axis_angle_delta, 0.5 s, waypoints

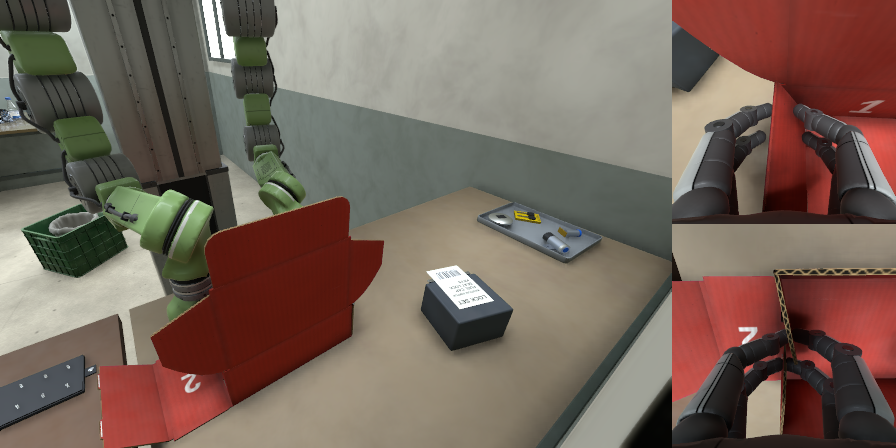R 496 -110 35, 1 1 -100, 1 100 1, 0, tips 18 2 143, 18 15 144, -18 6 141, -18 -7 141. L 543 107 50, 72 1 -69, 0 -100 -2, 20, tips 18 17 147, 18 -19 147, -18 -30 147, -18 30 147. Base. Camera 887 -160 488, -69 53 -50, 61 80 1

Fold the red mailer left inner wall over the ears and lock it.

right position: -0.1 0.0 -0.5; rotation: -0.30 0.93 -0.21 0.4; thumb: 0.0 1.4 -0.9; index: 0.0 -1.8 -0.7; middle: 0.0 -1.5 -0.8; ring: 0.0 1.5 -0.8
left position: 0.1 0.3 -0.3; rotation: 0.76 -0.18 -0.62 0.7; gripper: 0.0; thumb: 0.1 -3.3 -1.9; index: 0.0 4.5 -2.9; middle: 0.0 4.8 -2.6; ring: 0.0 -4.9 -2.5
base: 0.0 0.0 0.0
